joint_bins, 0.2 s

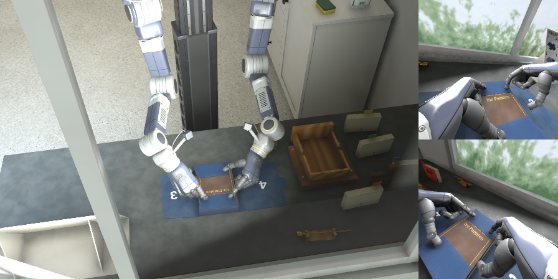R joints -11 16 30 79 29 -74 -23, 502 -160 47, -16 43 -89, 98 18 -8, 45, tips 14 6 121, 15 88 122, 6 43 74, -10 40 66, -21 39 60. L joints -33 15 26 66 53 -46 -14, 506 -59 42, -11 -76 -64, -99 17 -2, 70, tips 18 11 123, 15 -106 124, 6 -43 74, -10 -40 66, -22 -39 59. Torso joints 654. Base. Camera 1387 -356 1285, -65 17 -74, 28 96 -3

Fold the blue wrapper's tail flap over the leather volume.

128 128 128 128 128 128 128 122 128 128 128 128 128 128 128 128 128 128 128 128 128 128 128 128 129 128 126 127 127 132 190 127 126 129 128 128 128 128 128 128 128 128 128 128 128 128 128 128 128 128
